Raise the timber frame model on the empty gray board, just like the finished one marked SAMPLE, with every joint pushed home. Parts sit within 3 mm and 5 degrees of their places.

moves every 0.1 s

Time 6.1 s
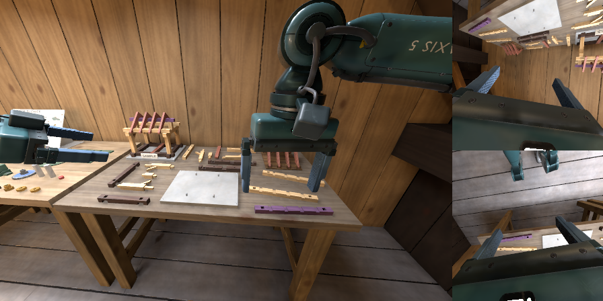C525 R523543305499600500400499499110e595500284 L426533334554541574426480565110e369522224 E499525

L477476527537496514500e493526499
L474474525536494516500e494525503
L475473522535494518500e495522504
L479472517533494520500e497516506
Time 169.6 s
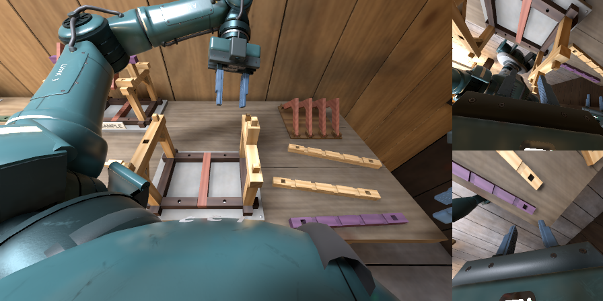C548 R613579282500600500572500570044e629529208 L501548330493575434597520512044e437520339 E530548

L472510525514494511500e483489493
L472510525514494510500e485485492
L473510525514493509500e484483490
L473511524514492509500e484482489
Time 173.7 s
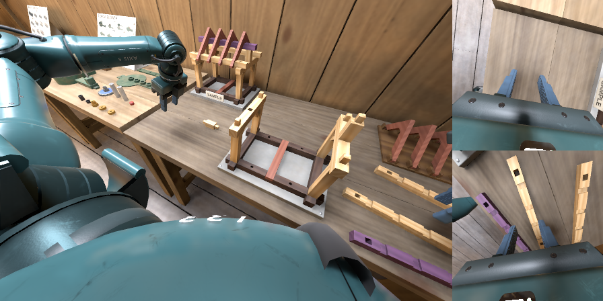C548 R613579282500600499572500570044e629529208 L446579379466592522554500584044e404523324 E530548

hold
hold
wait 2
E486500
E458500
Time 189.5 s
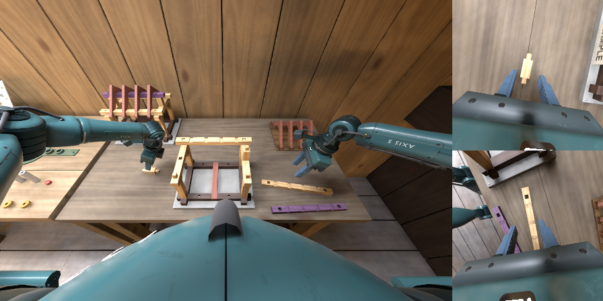C548 R567620333474596504515499599044e625544274 L414639355459591502505500600044e402545303 E500548

R519527494500501500500
R509516497500501499500
R503507499
R500502500
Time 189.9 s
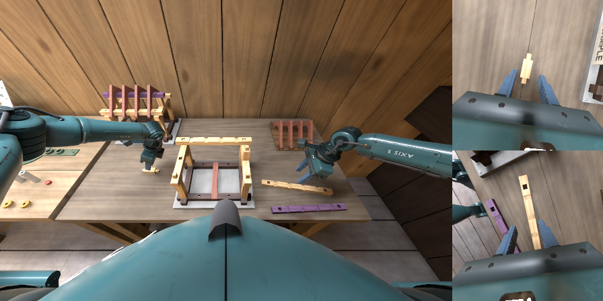C548 R571626332475597505516499599044e626546272 L414639355460591502505500600044e402545303 E500548

hold
R500500500
hold
L499504500
L496509499
L493516499
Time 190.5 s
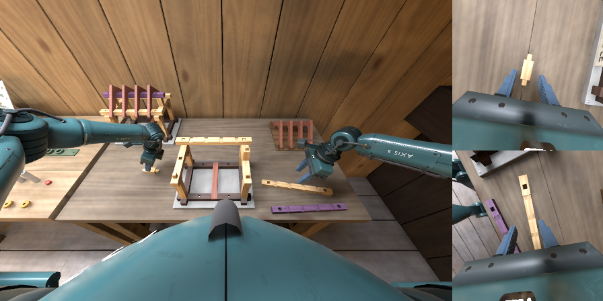C548 R571626332475597505516499599044e626546272 L413641354459591502505500600044e402546303 E500548

L492519500
L492521501
L492520501
L493516500
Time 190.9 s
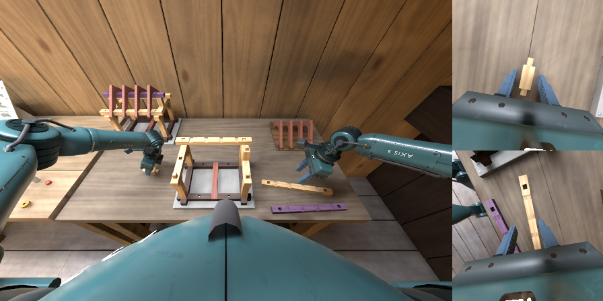C548 R571626332475597505516499599044e626546272 L410649355459591502505500600044e404551303 E500548

L495511500
L497506500
hold
hold
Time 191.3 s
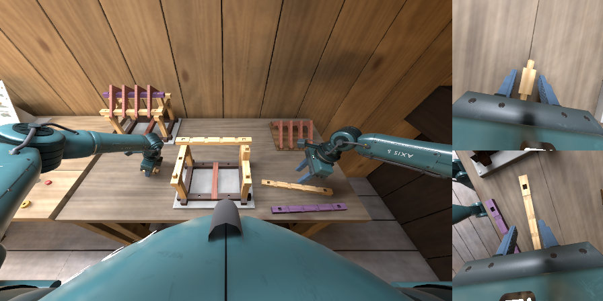C548 R571626332475597505516499599044e626546272 L408652354460591502505500600044e404554302 E500548

L500500500500499500460
L500500500500499500460
L500501500500500500460
L500500500500500500466
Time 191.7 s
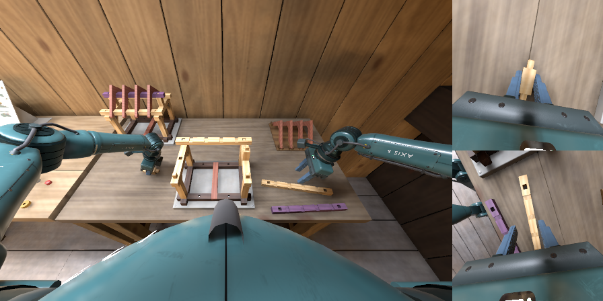C548 R571626332475597505516499599044e626546272 L408653354460591501504500600024e404554303 E500548

L500500500
hold
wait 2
L500495500
L500489500
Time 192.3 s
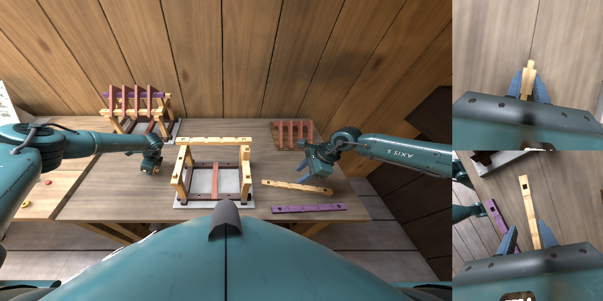C548 R571626332475597505516499599044e626546272 L409652354460591501504500600023e404553302 E500548

L502481500500500495500
L505475499500500489500
L508472498500500484500
L511472497500500482500
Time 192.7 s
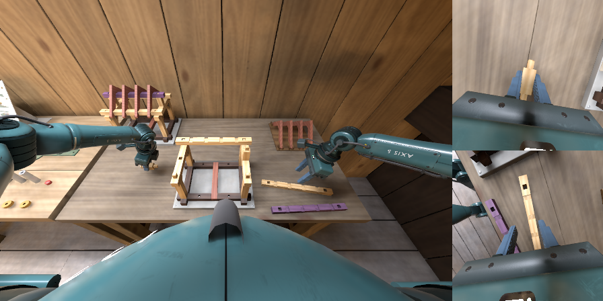C548 R571626332475597505516499599044e626546272 L410643354469595502504499600023e396547298 E500548

L514472496500500480500
L517473495499500480500
L519473495499500481500
L520474495499500481500
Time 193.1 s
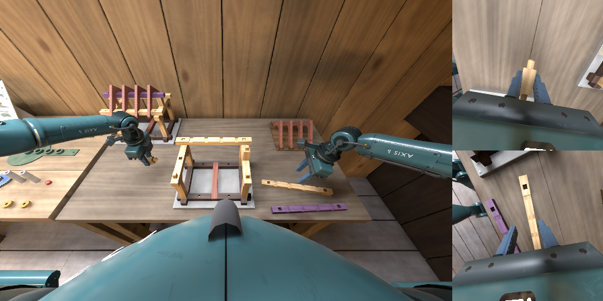C548 R571626332475597505516499599044e626546272 L418630352501600501504499600023e387542291 E500548

L521474494500499480500
L522475494500499480500
L523475493500500480500
L523476493499500481500
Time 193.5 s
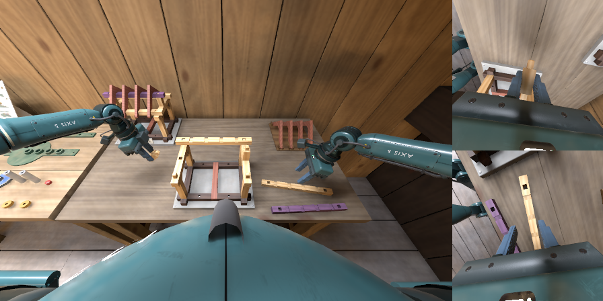C548 R571626332475597505516499599044e626546272 L427618350530595501502498600023e381542284 E500548

L524476493499500481500
L525476492499500480500
L526477492500500480500
L525478492500500481500
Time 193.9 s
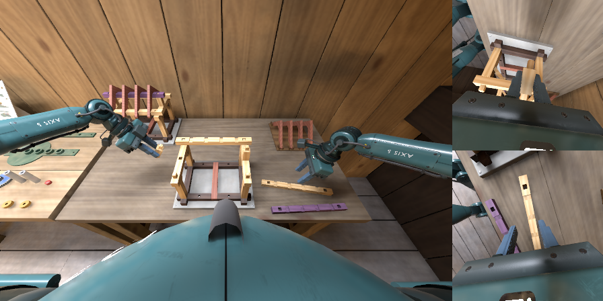C548 R571626332475597505516499599044e626546272 L438608346557582500502499600023e378543279 E500548

L525478492499500481500
L527478492499500480500e497502495
Re500497501 L528479491500500480500e497504494
L527482491500500481500
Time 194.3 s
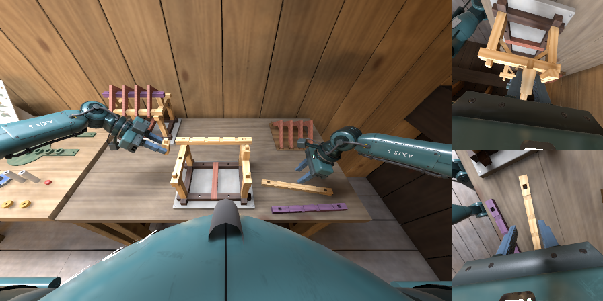C548 R571626332475597505516499599044e626545272 L448599343576566500501499600023e376545277 E500548

L524489492499500483500
L522495493499500485500
L516500495500500488500
L509503497500500492500
